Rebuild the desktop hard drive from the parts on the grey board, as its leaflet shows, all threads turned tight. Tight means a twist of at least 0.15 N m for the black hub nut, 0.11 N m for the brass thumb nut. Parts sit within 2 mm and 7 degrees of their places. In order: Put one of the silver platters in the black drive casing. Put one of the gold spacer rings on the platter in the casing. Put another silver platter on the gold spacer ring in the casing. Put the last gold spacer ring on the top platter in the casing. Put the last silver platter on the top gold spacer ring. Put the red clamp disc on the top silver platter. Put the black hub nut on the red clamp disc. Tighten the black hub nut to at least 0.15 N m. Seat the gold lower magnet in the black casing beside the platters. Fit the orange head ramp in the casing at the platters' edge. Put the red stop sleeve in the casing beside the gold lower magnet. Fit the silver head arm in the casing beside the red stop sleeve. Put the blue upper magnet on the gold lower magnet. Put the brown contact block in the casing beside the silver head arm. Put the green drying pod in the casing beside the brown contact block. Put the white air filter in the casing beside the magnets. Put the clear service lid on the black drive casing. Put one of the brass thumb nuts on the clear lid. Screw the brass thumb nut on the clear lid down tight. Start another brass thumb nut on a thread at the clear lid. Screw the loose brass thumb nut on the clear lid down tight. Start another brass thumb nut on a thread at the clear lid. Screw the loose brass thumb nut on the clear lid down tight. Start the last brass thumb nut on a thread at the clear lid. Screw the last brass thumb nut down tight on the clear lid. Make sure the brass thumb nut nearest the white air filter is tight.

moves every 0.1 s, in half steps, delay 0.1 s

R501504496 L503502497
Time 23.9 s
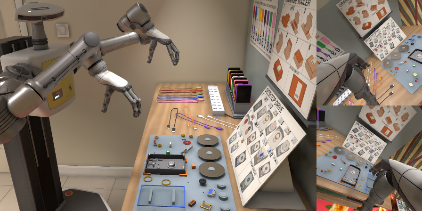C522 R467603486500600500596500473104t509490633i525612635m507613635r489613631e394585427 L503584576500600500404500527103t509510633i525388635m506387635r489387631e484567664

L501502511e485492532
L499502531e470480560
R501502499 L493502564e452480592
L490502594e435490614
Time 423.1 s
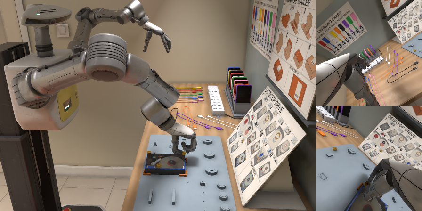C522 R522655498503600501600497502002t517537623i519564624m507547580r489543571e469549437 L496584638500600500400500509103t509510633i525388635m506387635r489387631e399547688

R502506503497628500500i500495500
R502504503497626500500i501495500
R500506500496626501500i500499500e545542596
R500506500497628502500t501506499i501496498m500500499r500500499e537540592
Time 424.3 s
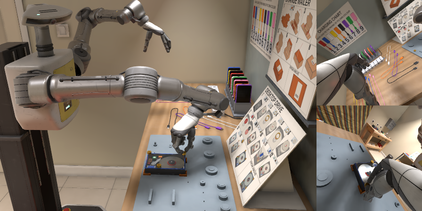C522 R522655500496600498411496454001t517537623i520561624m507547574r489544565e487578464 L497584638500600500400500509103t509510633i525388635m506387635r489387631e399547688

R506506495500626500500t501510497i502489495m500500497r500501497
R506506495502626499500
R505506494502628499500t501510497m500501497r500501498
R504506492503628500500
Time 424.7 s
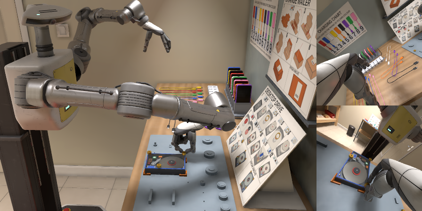C522 R522655500496600500408497540001t517537623i520561624m507547570r489545562e482585449 L496584639500600500400500509103t509510633i525388635m506387635r489387631e399547688

R504506492503628500500t501509496r500501499
R504506492503628500500
R503506490503630500500
R501506492503626500500e442432439
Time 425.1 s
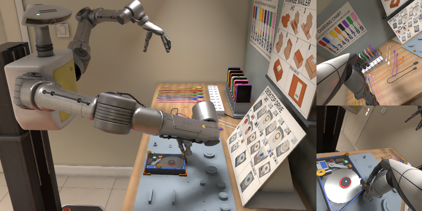C522 R523655500499600502463497593001t517537623i520561624m507548568r489546561e469583426 L496584638500600500400500509103t509510633i525388635m506387635r489387631e399547688

R501506492502620499500
R500506493502592499500
R501506494503548500500
R501506494503514500500
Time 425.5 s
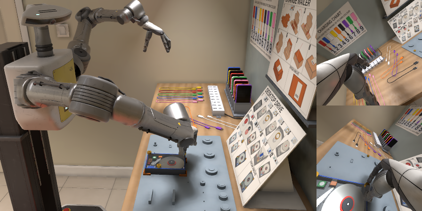C522 R523655500501600502546497589001t517537622i520561624m507548568r489546561e461567418 L496584638500600500400500509103t509510633i525388635m506387635r489387631e399547688

hold
R501506494500500500500
hold
hold
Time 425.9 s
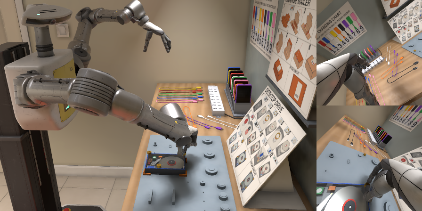C522 R523655500502600504556496583001t517537622i520561624m507548568r489546561e461565419 L497584638500600500400500509103t509510633i525388635m506387635r489387631e399547688

R501504494t501505498i501494497
R501504494500494500500t500501500i500500501
R502504496498456501500t500499500i500501500
R502502496498414501500
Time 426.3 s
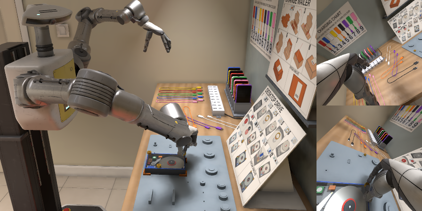C522 R523655499502600503553496585001t518538622i520562625m507548568r489546561e461566418 L497584638500600500400500509103t509510633i525388635m506387635r489387631e399547688

R503504498501386502500t500498500i500501499
R504504499503376500500t500498500i500501500
R504504502501374502500t499495500i500504499m500500501r500500501
R501502502500372503500t499494500i499508499m500499506r500498505
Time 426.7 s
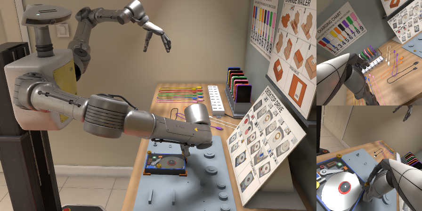C522 R523655499500600504476496597005t517535622i520564625m507548568r489546561e466582422 L497584638500600500400500509103t509510633i525388635m506387635r489387631e399547688

R501502502500372503500t499496500i498508499m500498508r500499506
R501502502498372501500t500499500i498503500m500499508r500499506e570494630
R501502502498372501500m500500506r500499506
R500502500496372501500
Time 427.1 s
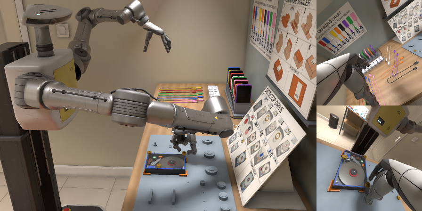C522 R523655500497600503409496542012t516531622i518572624m507546577r489545567e480586444 L497584638500600500400500509103t509510633i525388635m506387635r489387631e399546688

R500502500496372501500r500499503
R500500500497374500500m500500501e521448584
R500500500497374500500e511426572 Le482496496
R500500497497372500500
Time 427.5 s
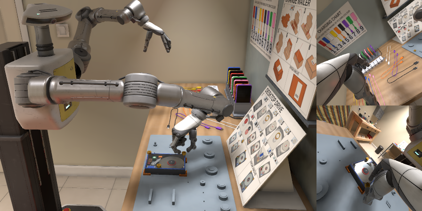C522 R522655500496600500406496466011t516531622i518571624m507547579r489544571e486580462 L497584639500600500400500509103t509510633i525388635m506387635r489387631e399546688

R501502494497372500500
R502500496497372500500
R501502494500374500500e486426505
R501502494500374500500e482434486
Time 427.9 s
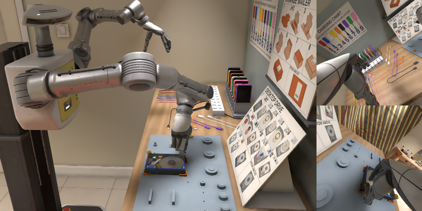C522 R522655499499600496479496402011t516531622i518571624m507546580r489543571e486566466 L497584638500600500400500509103t509510633i525388635m506387635r489387631e399547688

R502500496500374500500
R503500498500372500500
R502500496500374500500
R502502496502372499500
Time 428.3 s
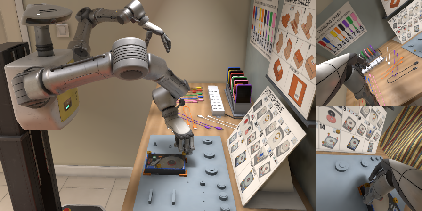C522 R522655499501600497563497422011t516531622i518571624m507546580r489543571e481554458 L497584638500600500400500509103t509510633i525388635m506387635r489387631e399546688

R503502498502374499500
R503502498503374500500
R502504496503380500500e452478433
R502506496503388500500
